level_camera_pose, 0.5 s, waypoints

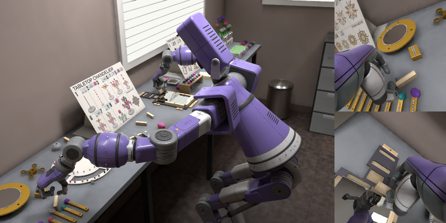R -56 783 1879, 26 96 -11, -82 28 50, 2, tips 18 34 106, 19 57 108, 7 44 65, -10 43 57. L -423 769 890, 0 100 0, 98 0 17, 11, tips 17 -29 106, 18 -65 108, 7 -44 74, -10 -40 66. Base. Camera 827, -1 45 89, 100 3 0
R486696720526596489418528550002t500500500i500500500m500500500r500500500 L394692472500600500598500517011t500500500i500500500m500500500r500500500 B500500500

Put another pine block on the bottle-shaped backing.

R487700719532593485421535550000t500504498i501496498 L394692473500600500598500517011t501500500
